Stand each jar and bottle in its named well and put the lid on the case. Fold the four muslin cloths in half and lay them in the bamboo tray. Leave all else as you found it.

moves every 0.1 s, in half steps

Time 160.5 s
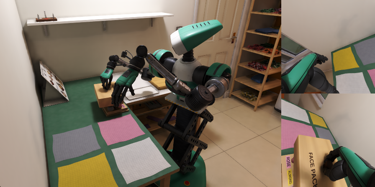C528 R437659578492600495461492408013t515533624i524561624m505563625r490543556l478542551e512656633 L478608448499600499570501571096t515512623i521394624m504394625r487393622l472396602e564608443

R522498515500480500500
R518498512500484500500
R513498507500488500500
R509498506500492498500
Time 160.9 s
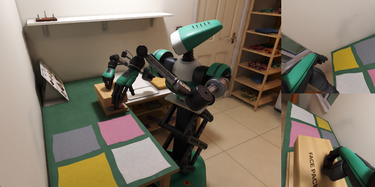C528 R441659580492600494472492404013t515533624i524561624m505563625r490543556l478542551e514657633 L478608448499600499570501571096t515512623i521394624m504394625r487393622l472396602e564608443

R505498503
hold
hold
hold
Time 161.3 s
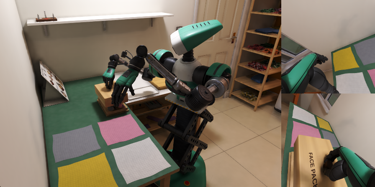C528 R441659581493600494472493404013t515533624i524561624m505563625r490543556l478542551e514657633 L478608448499600499570501571096t515512623i521394624m504394625r487393622l472396602e564608443

R502500502502500502500
R503502505
R504506509502500502500
R506508509504500503500
